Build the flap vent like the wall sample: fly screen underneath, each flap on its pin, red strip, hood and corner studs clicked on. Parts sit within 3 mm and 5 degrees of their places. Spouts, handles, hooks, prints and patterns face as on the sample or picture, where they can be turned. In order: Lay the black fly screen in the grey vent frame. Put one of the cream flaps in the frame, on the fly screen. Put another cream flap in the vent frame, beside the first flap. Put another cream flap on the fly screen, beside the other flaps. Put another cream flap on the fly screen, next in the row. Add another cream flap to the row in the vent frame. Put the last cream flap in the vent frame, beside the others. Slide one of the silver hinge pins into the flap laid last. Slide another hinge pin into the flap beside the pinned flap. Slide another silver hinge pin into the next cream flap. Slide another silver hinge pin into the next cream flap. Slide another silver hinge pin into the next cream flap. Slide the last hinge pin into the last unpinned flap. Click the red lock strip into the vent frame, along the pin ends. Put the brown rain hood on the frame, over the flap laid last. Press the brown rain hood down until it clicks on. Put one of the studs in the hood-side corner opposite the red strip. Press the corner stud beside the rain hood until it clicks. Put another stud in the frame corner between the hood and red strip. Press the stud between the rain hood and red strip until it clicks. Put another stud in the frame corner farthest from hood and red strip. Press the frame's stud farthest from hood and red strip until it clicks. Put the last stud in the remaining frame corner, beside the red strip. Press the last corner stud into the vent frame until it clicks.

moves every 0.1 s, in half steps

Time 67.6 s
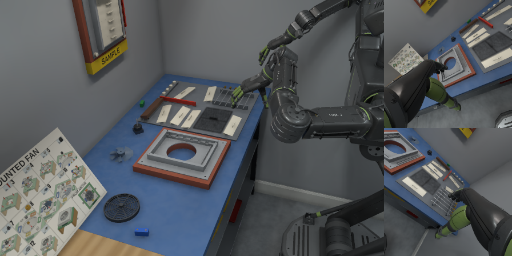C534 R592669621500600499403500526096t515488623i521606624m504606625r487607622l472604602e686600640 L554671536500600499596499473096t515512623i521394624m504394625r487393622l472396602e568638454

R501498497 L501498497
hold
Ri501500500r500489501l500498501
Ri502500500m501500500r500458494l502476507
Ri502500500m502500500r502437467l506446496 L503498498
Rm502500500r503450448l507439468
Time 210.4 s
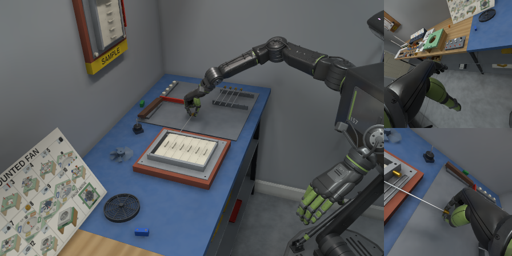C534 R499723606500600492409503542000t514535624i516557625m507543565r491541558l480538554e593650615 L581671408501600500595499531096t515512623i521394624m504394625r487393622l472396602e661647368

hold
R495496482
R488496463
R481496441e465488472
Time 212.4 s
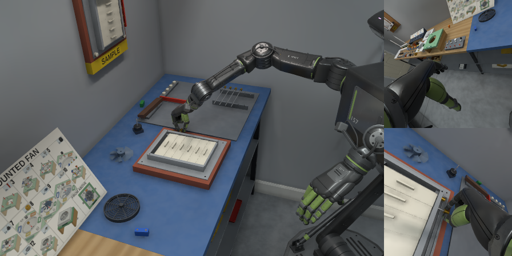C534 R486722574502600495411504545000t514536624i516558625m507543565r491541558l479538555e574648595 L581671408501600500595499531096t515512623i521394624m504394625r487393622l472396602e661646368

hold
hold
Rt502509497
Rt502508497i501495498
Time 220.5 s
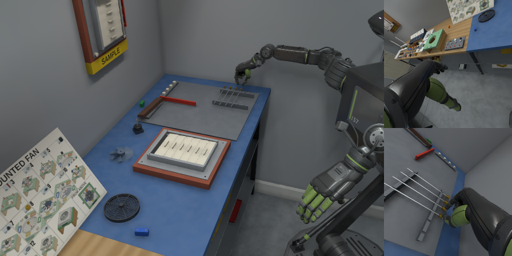C534 R563719672490599503408490537006t515532624i515562626m506543574r490540566l478539559e656670626 L581671408501600500595500531096t515512623i521394624m504394625r487393622l472396602e661646368

R507516510
hold
hold
R501496497
hold
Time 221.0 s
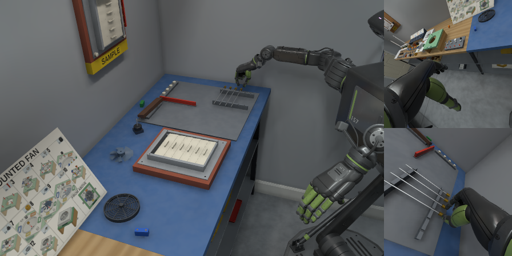C534 R563721673490599503407490537006t515532624i515562626m506543574r490540566l478539559e655670626 L581671408501600500595499531096t515512623i521394624m504394625r487393622l472396602e661646368

hold
R498498497
hold
R498496497
hold
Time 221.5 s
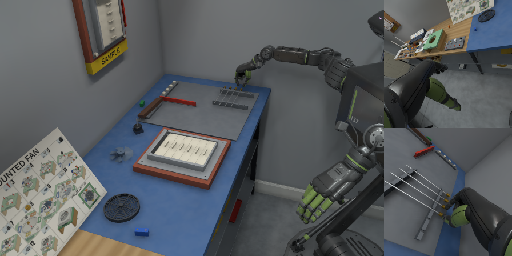C534 R563721673490599503407490537006t515532624i515562626m506543574r490540566l478539559e655670626 L581671408501600500595499531096t515512623i521394624m504394625r487393622l472396602e661646368

hold
hold
R501512497
R502526499
R502528499
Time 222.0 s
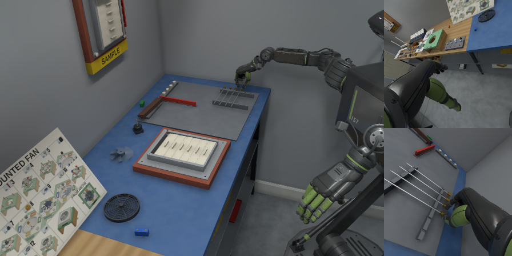C534 R563724673491600503408490537006t515532624i515562626m506543574r490540566l478539559e655671626 L581671408501600500595499531096t515512623i521394624m504394625r487393622l472396602e661646368

R501520497
R501510497
R502504499
hold
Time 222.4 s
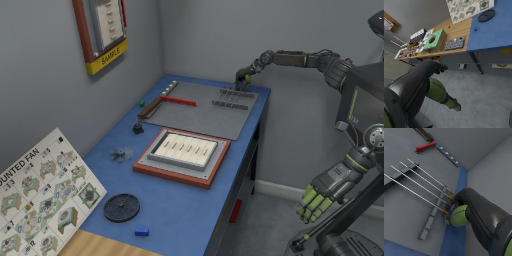C534 R563727673490599503407490537006t515532624i515562626m506543574r490540566l478539559e655672626 L581671408501600500595499531096t515512623i521394624m504394625r487393622l472396602e661646368

hold
R499498498
hold
Rt500505500i500495500
hold
Rt500505500i500494500
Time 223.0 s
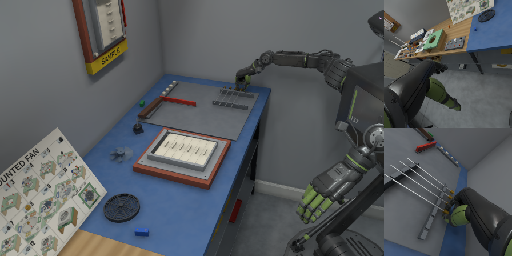C534 R563727673491600503408490537002t515534625i516559626m506543574r490540566l478539559e655672626 L581671408501600500595499531096t515512623i521394624m504394625r487393622l472396602e661646368

Rt500500499i500496500
Rt501506498i501495498m500500499
Rt501510497i501491497m500500497r500501498l501501498
Rt501514496i502489496r500500497
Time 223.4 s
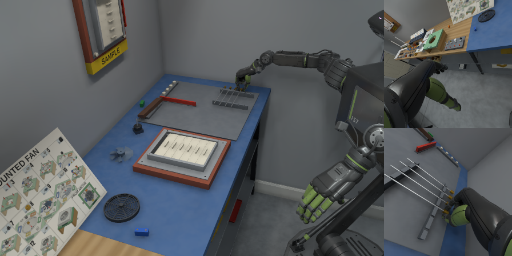C534 R563727673491600503408490537000t515535624i516557626m506543573r490540565l479539559e655672626 L581671408501600500595499531096t515512623i521394624m504394625r487393622l472396602e661646368

Ri502489496m501500497l501501497
Rm501500497r500500497
Rm500500497r500500497l501500498
Rm500500497l500500498
Rm500500497r500500498l501499499
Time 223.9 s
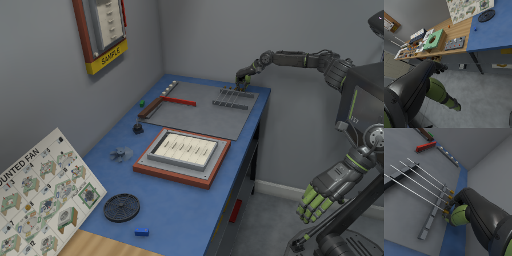C534 R563727673491600503408490537000t515535624i516557626m506544568r490540561l479540555e655672626 L581671408501600500595499531096t515512623i521394624m504394625r487393622l472396602e661646368

Ri502489496
hold
Rl501499500
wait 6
R501492497
R501486497
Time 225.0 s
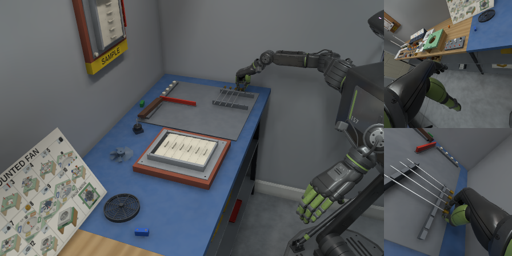C534 R563727673490599503408490537000t515536624i516557626m507544567r490540560l480538555e655672626 L581671408501600500595499531096t515512623i521394624m504394625r487393622l472396602e661646368

R501474497
R497464495
R477462476
R456464455499500498500e481486508
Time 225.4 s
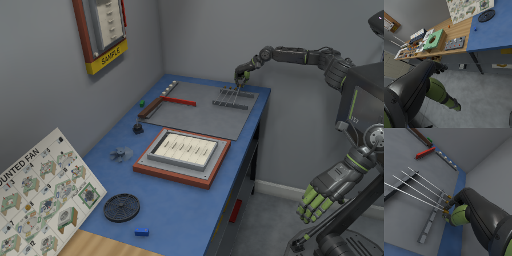C534 R560720670491600503408490537000t514536624i516557626m507544567r490540560l480538555e655669626 L581671408501600500595500531096t515512623i521394624m504394625r487393622l472396602e661646368

R438476438497500495500e468484509
R431488431497502495500e454484511
R428494426495502496500
R428494426495500496500
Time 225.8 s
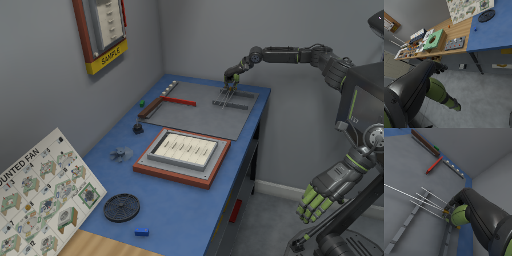C534 R545717655494600500408495538000t514536624i516557626m507544567r490540560l480538555e646666628 L581671408501600500595499531096t515512623i521394624m504394625r487393622l472396602e661646368

R429494427495500496500
R429494427495502496500
R430494426495502496500e428480499
R430494426495500496500e427480495
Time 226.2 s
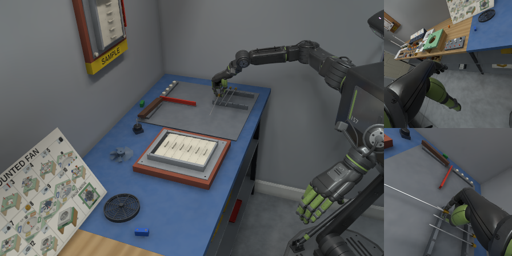C534 R530717639498600496408499539000t514536624i516557626m507544567r490540560l480538555e632661629 L581671408501600500595499531096t515512623i521394624m504394625r487393622l472396602e661646368

R429492427496500498500
R431494428498500497500
R441498431498500497500
R450502435496502498500
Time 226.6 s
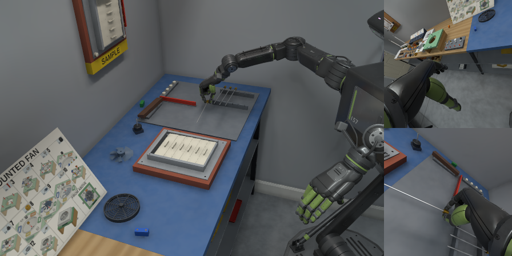C534 R516717624501600494408503539000t514536624i516557626m507544567r490540560l480538555e615654626 L581671408501600500595499531096t515512623i521394624m504394625r487393622l472396602e661646368

R465506439
R476508444
R485506455
R490502466
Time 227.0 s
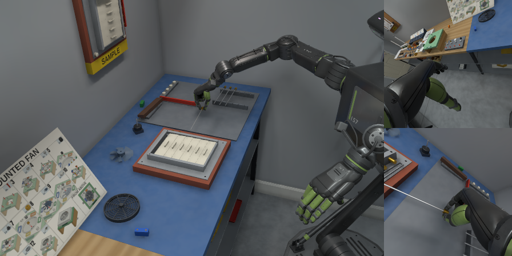C534 R510719613501600493408503539000t514536624i516557626m507544567r490540560l480538555e606651623 L581671408501600500595499531096t515512623i521394624m504394625r487393622l472396602e661646368

R497500481
hold
hold
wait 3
R503494501
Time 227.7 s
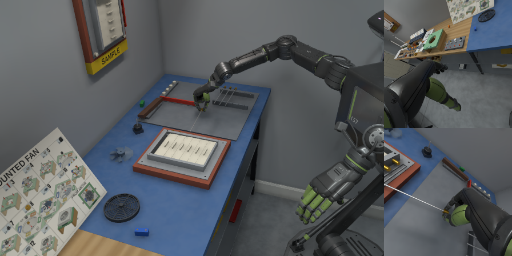C534 R510719611501600493408503539000t514536624i516557626m507544567r490540560l480538555e605651622 L581671408501600500595499531096t515512623i521394624m504394625r487393622l472396602e661646368

hold
hold
hold
R502502496502506499500
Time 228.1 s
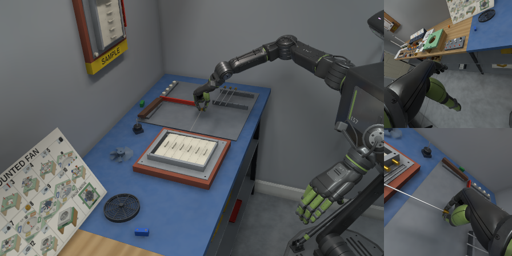C534 R510719611501600493408503540000t514536624i516557626m507544567r490540560l480538555e605651622 L581671408501600500595499531096t515512623i521394624m504394625r487393622l472396602e661646368

R500508493502512499500
R498512489500510500500
R498510487500506500500
R499506491
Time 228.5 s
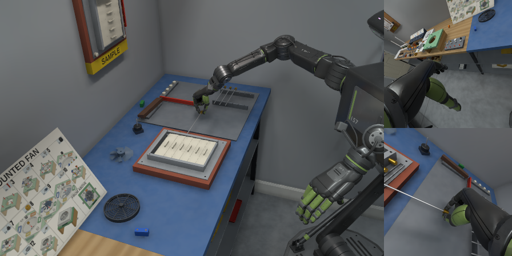C534 R509722610501600493411504546000t514536624i516557626m507544567r490540560l480538555e602651621 L581671408501600500595499531096t515512623i521394624m504394625r487393622l472396602e661646368

R500500493
hold
R501496494
hold
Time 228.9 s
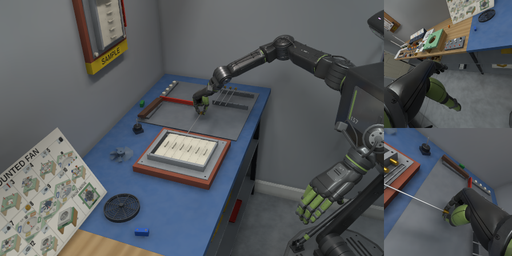C534 R509722608501600494411504546000t514536624i516557626m507544567r490540560l480538555e601650620 L581671408501600500595499531096t515512623i521394624m504394625r487393622l472396602e661646368

hold
hold
R501496497
R498496494
R499496491
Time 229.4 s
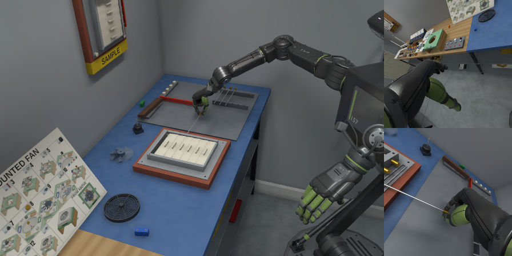C534 R508722608501600494411504546000t514536624i516557626m507544567r490540560l480538555e601650620 L581671408501600500595499531096t515512623i521394624m504394625r487393622l472396602e661646368

R499496491
R500496493
R500498493
hold
